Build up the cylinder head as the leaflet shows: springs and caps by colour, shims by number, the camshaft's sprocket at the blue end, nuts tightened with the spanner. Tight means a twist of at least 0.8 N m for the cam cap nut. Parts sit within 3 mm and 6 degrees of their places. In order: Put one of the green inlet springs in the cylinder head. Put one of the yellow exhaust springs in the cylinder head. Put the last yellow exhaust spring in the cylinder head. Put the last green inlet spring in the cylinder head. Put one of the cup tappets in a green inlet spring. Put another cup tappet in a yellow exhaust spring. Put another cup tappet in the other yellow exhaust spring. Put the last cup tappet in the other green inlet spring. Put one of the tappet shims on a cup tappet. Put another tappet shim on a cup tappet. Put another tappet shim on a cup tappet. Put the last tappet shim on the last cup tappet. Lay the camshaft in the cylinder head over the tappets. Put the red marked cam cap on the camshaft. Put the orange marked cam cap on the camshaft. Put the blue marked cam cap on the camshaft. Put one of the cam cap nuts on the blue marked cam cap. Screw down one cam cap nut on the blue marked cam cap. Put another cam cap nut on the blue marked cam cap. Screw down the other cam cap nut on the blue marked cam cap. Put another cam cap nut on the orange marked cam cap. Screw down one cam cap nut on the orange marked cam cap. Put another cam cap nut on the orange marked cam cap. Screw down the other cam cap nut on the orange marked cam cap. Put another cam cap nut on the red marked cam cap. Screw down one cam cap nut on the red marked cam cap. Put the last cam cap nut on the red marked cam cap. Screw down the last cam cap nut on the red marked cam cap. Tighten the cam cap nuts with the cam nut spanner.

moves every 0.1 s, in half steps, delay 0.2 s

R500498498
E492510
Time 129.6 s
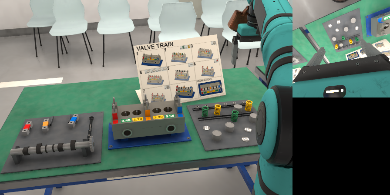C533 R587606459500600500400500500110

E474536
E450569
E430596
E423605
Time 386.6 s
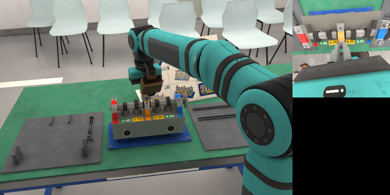C533 R495639460500600500596500527012

R501500496
R501502496
R503506497
R502506499
R502508499
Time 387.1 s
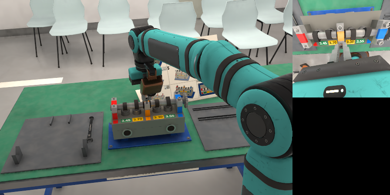C533 R495640460500600500596500527012

R501506498
R501504498
hold
hold
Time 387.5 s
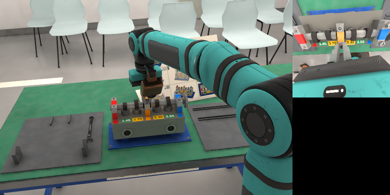C533 R495642460500600500596500527013

R502498499500546500500
R502496499500590500500
R502496498500624500500
R502496498500628500500
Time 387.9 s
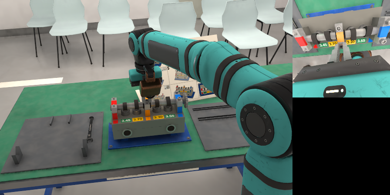C533 R495642460500600500600500503012

R502496498500630500500
R502496499500630500500
R502496499500630500500
R501496499500630500500
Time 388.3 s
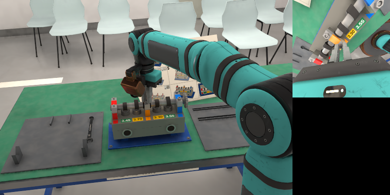C533 R495642459500600499571499430012

R501496498502630501500
R501496498502630501500
R502496498502630500500
R502496500500630500500
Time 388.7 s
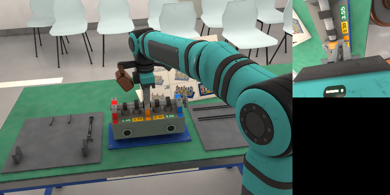C533 R495642459500600499498499400012

R502496500500630500500
R502496499502630499500
R502496499502630499500
R501496499501630499500
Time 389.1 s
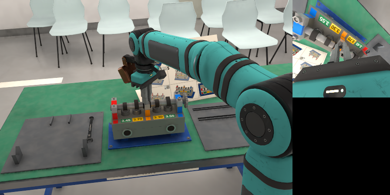C533 R495642459500600499426499433012

R502496501500630500500
R502496501500630500500
R502496500502630500500
R502496500502630498500
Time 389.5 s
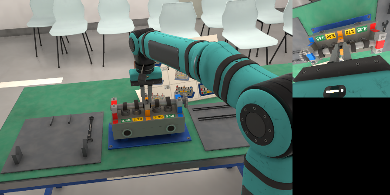C533 R495642459499600499400499508012

R502496499501630498500
R503496501499630498500
R503496500500630500500
R503496500500630500500
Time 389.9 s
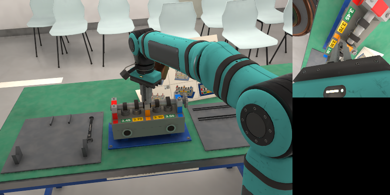C533 R495642459500600500438500578012

R503496499501630498500
R502496499501630498500
R502496500500630500500
R504496499500630500500
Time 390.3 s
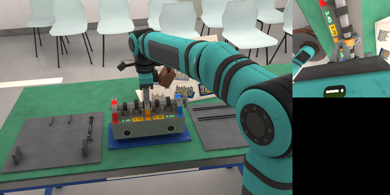C533 R495642459500600500514500599012

R504496499500610500500
R503496498500566500500
hold
R503496500500506500500
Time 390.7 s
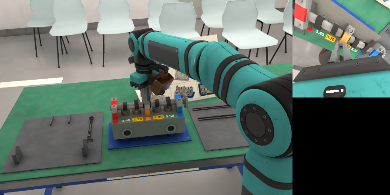C533 R495642459500600500573500568012

hold
hold
hold
R501498498500500500500
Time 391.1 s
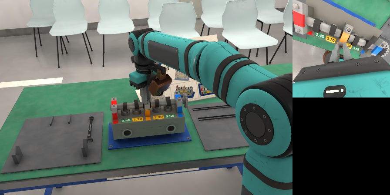C533 R495642459500600500576500565012

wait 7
R501498498500500500510
hold
hold
hold
hold
hold
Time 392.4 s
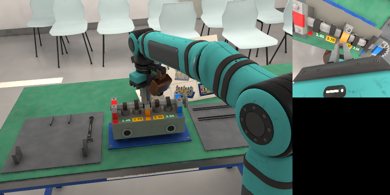C533 R495642460500600499576500566022

R503496497500492500500
R503496497503458500500
R503496500503420500500
R501496499500390500500
R502496499500376500500
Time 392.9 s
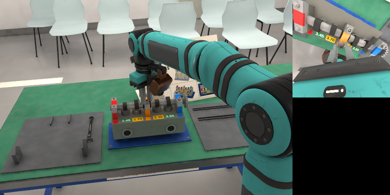C533 R495642459500600500565500576022

R502498499500370500500
R501498498500368500500
R502498498500368500500
R502498498500368500500
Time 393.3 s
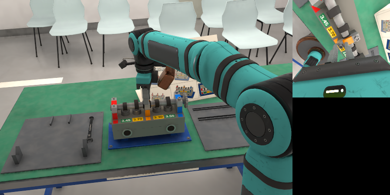C533 R495642460500600500494500600022

R503498497502366501500
R502498497502366501500
R500496497501368501500
R502496499500368500500
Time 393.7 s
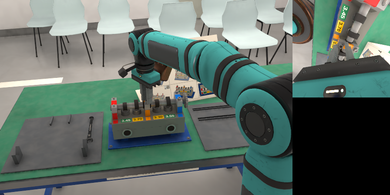C533 R495642460500600500422500563022

R502496499500368500500
R502498498500368500500
R502498498500368500500
R501498498500368500500
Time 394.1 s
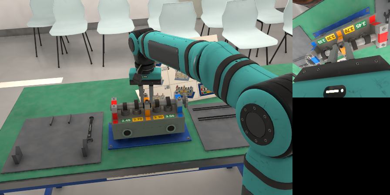C533 R495642460500600500401500485022

R501498498499366502500
R501498498499366502500
R503496497500368500500
R504496498500368500500
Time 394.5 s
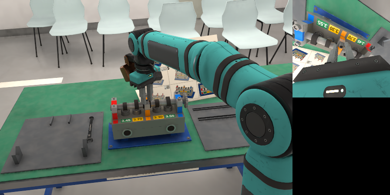C533 R495642460500600500445500417022

R501496498500368500500
R502498498500368500500
R500498498500368500500
R503498499500368500500
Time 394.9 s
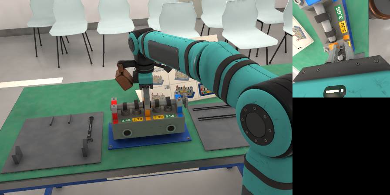C533 R495642460500600500524500403022

R501498498500368500500
R501498499500392500500
R502496499500436500500
R502496499500476500478
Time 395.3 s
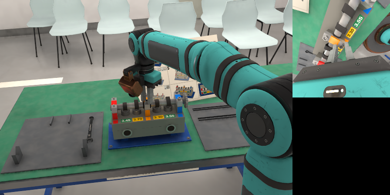C533 R495642460500600500587500451022

hold
R501498497
hold
hold
